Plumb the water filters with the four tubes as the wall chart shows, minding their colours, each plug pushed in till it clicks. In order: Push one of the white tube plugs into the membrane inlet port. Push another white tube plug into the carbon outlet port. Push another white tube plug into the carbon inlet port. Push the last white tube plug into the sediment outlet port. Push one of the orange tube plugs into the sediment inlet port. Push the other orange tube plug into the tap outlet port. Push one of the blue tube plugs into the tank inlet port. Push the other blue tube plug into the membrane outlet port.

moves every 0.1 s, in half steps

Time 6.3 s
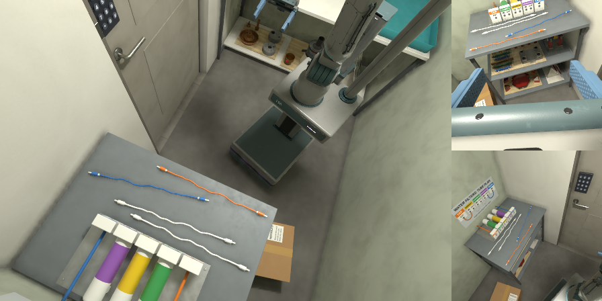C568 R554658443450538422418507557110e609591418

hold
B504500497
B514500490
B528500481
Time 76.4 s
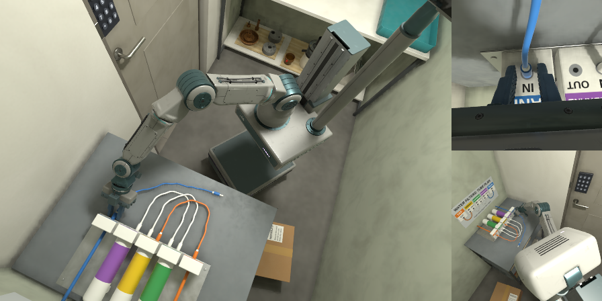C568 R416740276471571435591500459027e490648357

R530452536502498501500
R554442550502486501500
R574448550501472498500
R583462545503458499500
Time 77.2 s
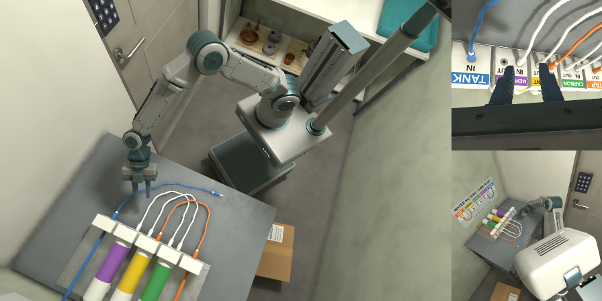C568 R446725292505572431600500507031e498628375

R605504525504442500500
R607508521504442500500
R606512519505442498504
R604516518504444500500
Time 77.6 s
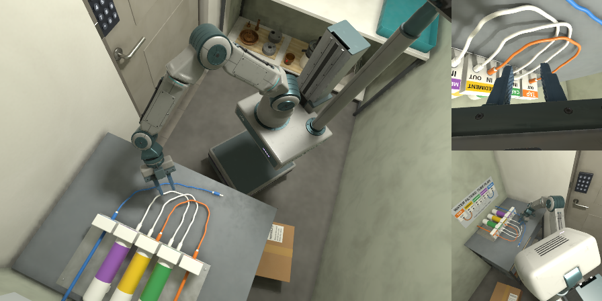C568 R468726297532574440588500547035e500625377

R602516517503444499500
R597516514503442499500
R590518511504442502500
R583520508504444502500
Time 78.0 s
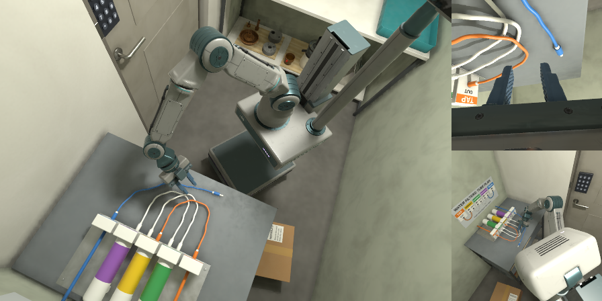C568 R489730301552575460562500579035e501625374

R574520508502446501500e502506459
R564522505502454501500e503506461
R556524502502466501500
R536516499502482501500
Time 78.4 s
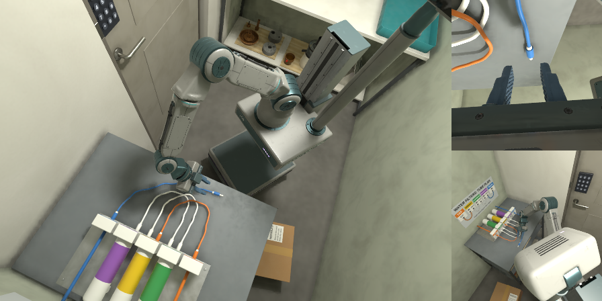C568 R503734302562576480532499595035e501626366

hold
R500500500
hold
R502502501
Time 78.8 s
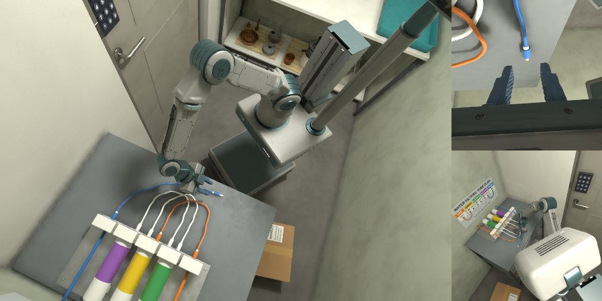C568 R505735302562576482530499596035e501627365

R514516498
R528532491
R532542488497502501500
R528542491
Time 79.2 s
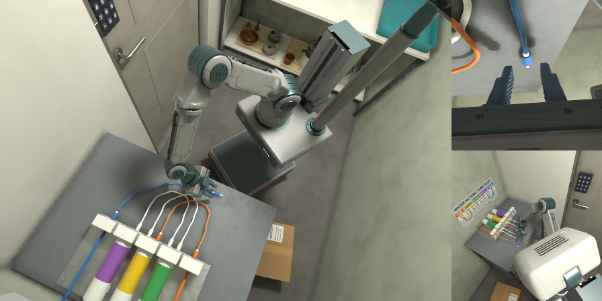C568 R510742301562576480530500595035e500629364

R520534494
R513526495
R508516497
hold
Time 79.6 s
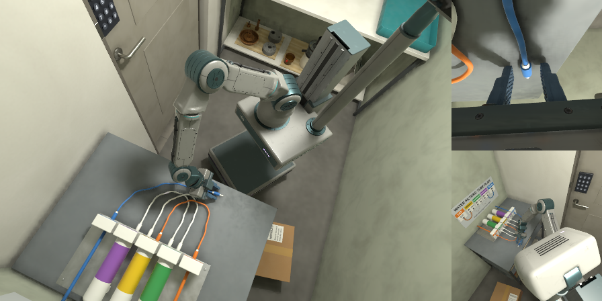C568 R513747300561576480531500595035e498632362

hold
R500500500500500500465
hold
hold
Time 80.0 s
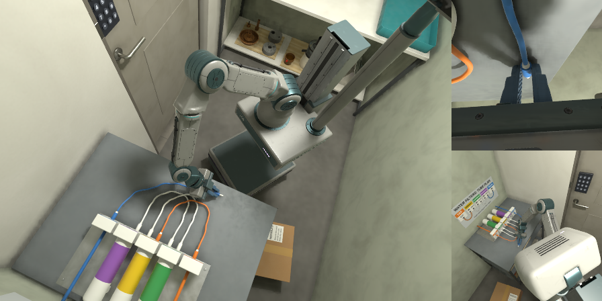C568 R513747300561576480531500595012e498632362

hold
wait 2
R483472499500508500500
R464448497500518500500
R447446495500532500500
